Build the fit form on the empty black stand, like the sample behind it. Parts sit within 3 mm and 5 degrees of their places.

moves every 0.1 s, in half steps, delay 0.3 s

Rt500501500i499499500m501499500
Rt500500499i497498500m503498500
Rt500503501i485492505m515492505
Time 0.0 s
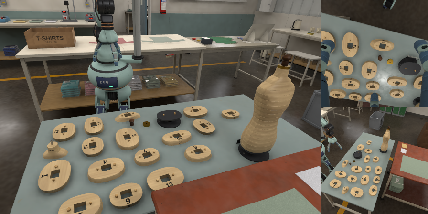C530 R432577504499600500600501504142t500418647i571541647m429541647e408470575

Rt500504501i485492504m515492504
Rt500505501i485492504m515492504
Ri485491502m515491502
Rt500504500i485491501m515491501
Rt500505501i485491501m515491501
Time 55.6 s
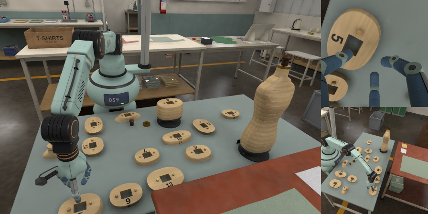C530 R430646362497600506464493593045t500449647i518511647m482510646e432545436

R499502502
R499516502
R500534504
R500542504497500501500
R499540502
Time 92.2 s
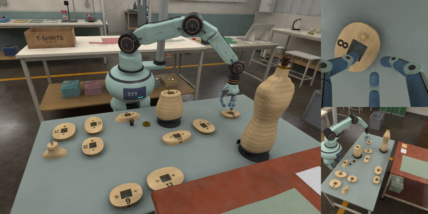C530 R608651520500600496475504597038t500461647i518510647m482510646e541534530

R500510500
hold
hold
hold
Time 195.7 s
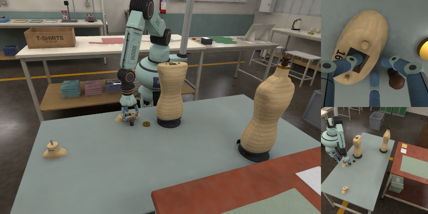C530 R457658489504600492542491410033t500468647i518511646m482511646e474517525

Rt500505500i496497500m504498500
Rt500505500i495497500m505497500
Rt500505500i495497500m505497500
R500502500t500505500i495497500m505497500
Rt500501500i499499500
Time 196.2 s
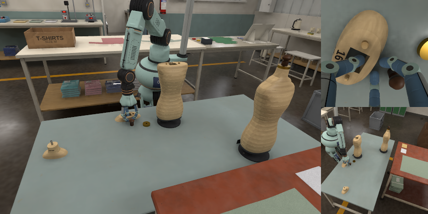C530 R456658489504600492542491410027t500472647i516509647m484509647e474517525

Rt500509496i489493493m510493493
Rt500518492i480487486m519488486
Rt500524488i475484480m524484480
Rt500524488
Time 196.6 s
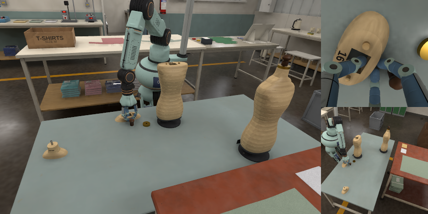C530 R456658489504600492542491410018t500476647i511507648m489507647e474517525

Ri478485482m521485482
hold
hold
R500490500t500522489
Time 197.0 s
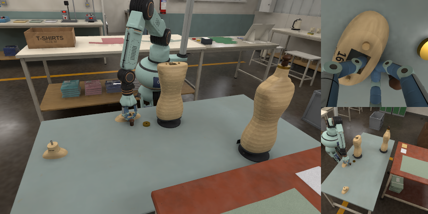C530 R457658489504600492542491410010t500477646i505506645m494506644e474517525

R502474501
R508448510500502500500
R517428519
R525410529
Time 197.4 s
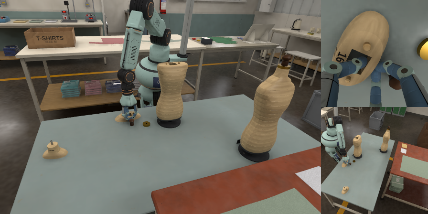C530 R457657489504600492542491410010t500478646i505507644m495506644e474516525

R529404533500502500500
R534402534
R538404534501502498500
R540402535499502497500
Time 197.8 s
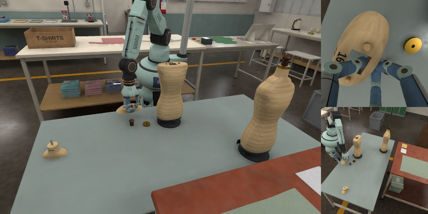C530 R460643493504600492541491409010t500478646i505507644m495506644e478503533

R541400533499504497500
R542402532
R544402528500502500500
R548402526500502500500
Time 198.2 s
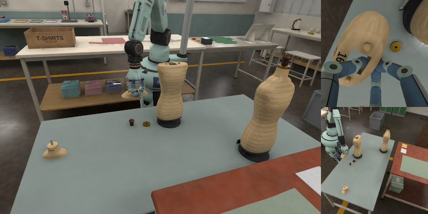C530 R466624499504600491539490409010t500478646i505507645m495506644e487487549

R550404522501504498500
R551404516501504498500i479484482
R554404511
R557406501501502498500
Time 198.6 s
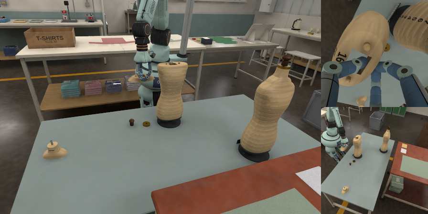C530 R477600506503599489537489408010t500478646i505507645m495506644e496475569

R562408490501504498500
R566418474
R569424457501502498500
R568440443499502497500
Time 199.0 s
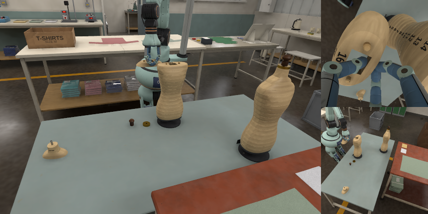C530 R488579509503599489535489407010t500478646i505506645m495506644e502470587

R568456431
R561478424498502499500
R554496425
R537516441
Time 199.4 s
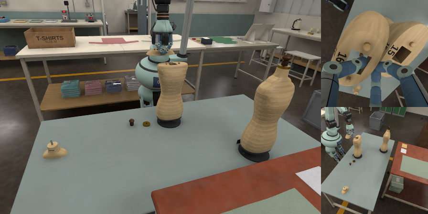C530 R503563501503599489532489406010t500478646i505507645m495506644e503470589

R524526459
R513526478
R505520491
R501510498500502500500
